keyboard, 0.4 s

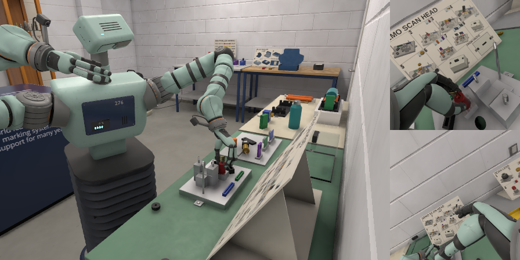R -224 70 600, 80 30 51, 49 16 -86, 81, tips 13 -10 103, 18 89 104, 3 90 105. L 86 397 726, -16 97 -19, -78 -1 63, 18, tips 13 -23 105, 20 -54 106, 5 -53 105. Base. Camera 469, -1 36 93, 100 2 0

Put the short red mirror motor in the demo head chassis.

L> f1 s2 e4 x15
